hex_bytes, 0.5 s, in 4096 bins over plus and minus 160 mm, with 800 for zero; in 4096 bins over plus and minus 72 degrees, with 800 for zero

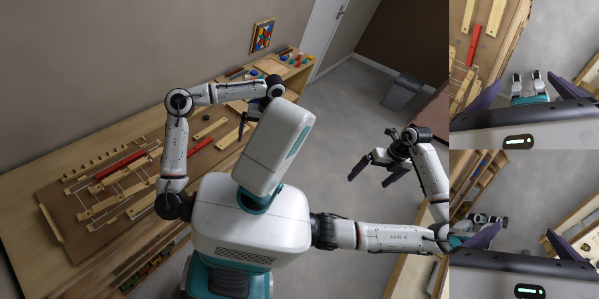R 652 708 492, 0 100 0, 99 0 -15, 128. L 201 658 617, 0 100 0, 99 0 -15, 128. Base. Camera 984, 8 76 65, 99 -11 0

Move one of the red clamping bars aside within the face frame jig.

800800800800800800000800800800800800800000BE6800800
